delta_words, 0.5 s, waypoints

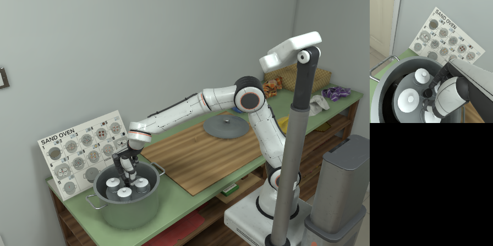R -263 943 1120, 8 99 -9, -67 12 73, 19, tips 21 38 176, 22 96 178, 9 61 105, -14 57 94, -30 55 84. Base. Camera 1110, -1 51 86, 100 2 0

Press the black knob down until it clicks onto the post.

R right 20 up 20 near 22 tipaway 3 tipleft 2 close 1t500500500i501499499m500500500r500500500l500500500 B500500500
